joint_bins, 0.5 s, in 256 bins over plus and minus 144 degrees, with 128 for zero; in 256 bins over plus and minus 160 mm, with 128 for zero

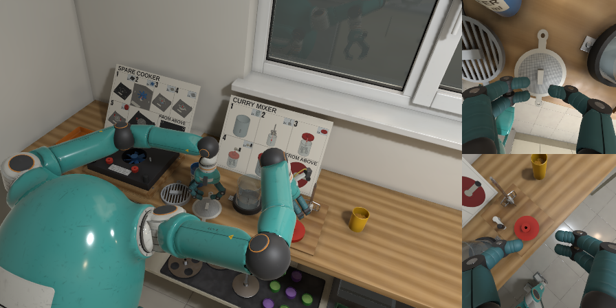R joints 99 138 -60 128 -86 76 -22, 381 -521 200, 33 -33 -88, -71 -70 0, 45, tips 0 -32 130, 12 31 131, -12 30 131. L joints 122 6 -70 67 -95 95 11, 434 -199 46, 0 1 -100, 23 -97 -1, 25, tips 0 22 129, 12 -21 131, -12 -20 131. Torso joints 336. Base. Camera -462 -585 1043, 74 25 -63, 36 -93 6

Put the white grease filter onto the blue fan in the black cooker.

128 128 128 128 128 128 128 91 128 128 128 128 128 128 128 128 128 125 127 125 127 126 125 128 52 128 128 128 128 128 128 128 128 128 128 128 128 128
